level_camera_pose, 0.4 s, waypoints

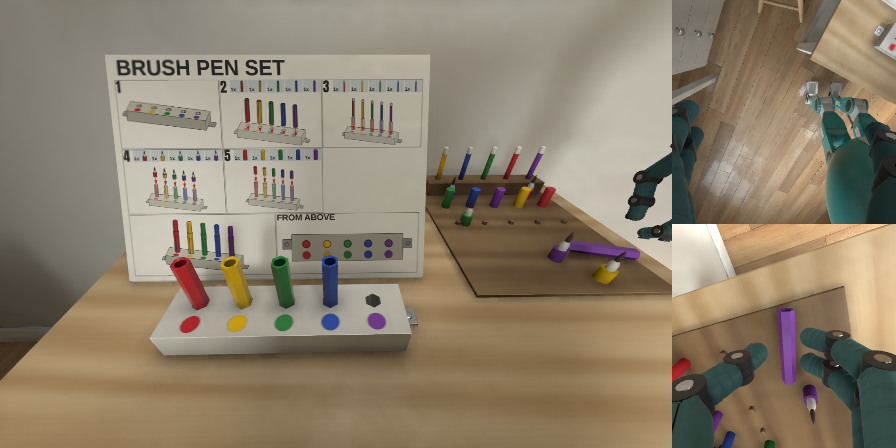R 444 203 281, 1 100 6, -22 6 -97, 26, tips 0 -22 146, 12 21 147, -12 21 147. L -410 -139 -45, 1 100 0, 91 -1 41, 126, tips 0 75 145, 12 -74 147, -12 -74 147. Base. Head -24 37. Camera 279, 0 60 80, 100 0 0
R611551320501600506478506403026t500500500i500500500m500500500 L397465239501600500591499541126t500500500i500500500m500500500 B500500500 E500500

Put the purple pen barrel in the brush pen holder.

R611564320501600505478505403026i500499500 L398465239
